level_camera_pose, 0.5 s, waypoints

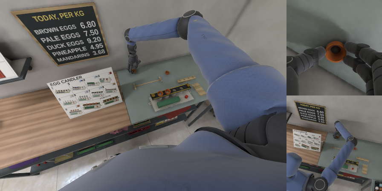R -98 761 820, -2 100 5, -61 3 -79, 35, tips 0 -29 176, 15 29 177, -15 30 178. Base. Head -14 56. Camera 791, 0 83 55, 100 0 0
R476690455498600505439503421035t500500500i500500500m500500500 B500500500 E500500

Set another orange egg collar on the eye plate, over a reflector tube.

R491683443498600503452501412020t500514496i500488497m500487496
